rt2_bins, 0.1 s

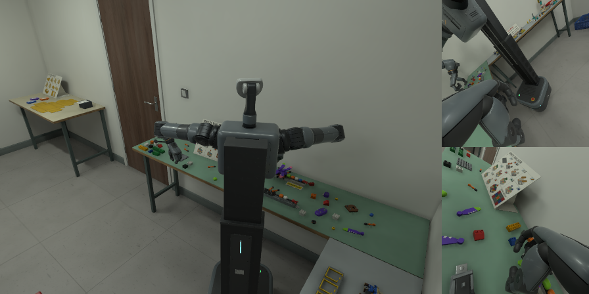R 417 -115 899, -1 1 -100, 96 27 -1, 16, tips 17 24 108, 26 69 109, 6 44 75, -13 40 67. L 397 521 923, -2 -2 -100, 59 81 -2, 13, tips 17 -26 108, 26 -67 109, 6 -44 74, -13 -40 67. Base. Camera -1152 -70 1889, 87 15 -46, 17 -99 0

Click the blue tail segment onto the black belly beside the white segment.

0 131 105 128 129 128 102 213 128 128 128 128 128 128 128 128 128 128 128 128 128 128 128 128 128 128 218 128 128 128 128 128 128 128 128 128 128 128 128 128 128 128
